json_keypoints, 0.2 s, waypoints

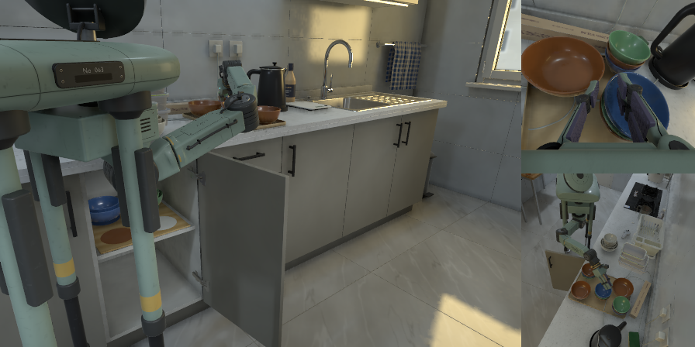R 997 171 935, 69 50 -52, 69 -67 28, 30. Base. Camera -392 -631 1150, 86 39 -34, 42 -91 2
{"arm": {"points": [913.8, 110.0, 997.7, 979.1, 187.4, 928.5, 1014.1, 153.9, 942.4]}, "base": [0.0, 0.0, 0.000]}

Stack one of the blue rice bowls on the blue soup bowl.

{"arm": {"points": [913.8, 110.0, 998.4, 989.3, 177.3, 933.1, 1003.5, 163.8, 938.7]}, "base": [-0.5, 0.3, 0.000]}
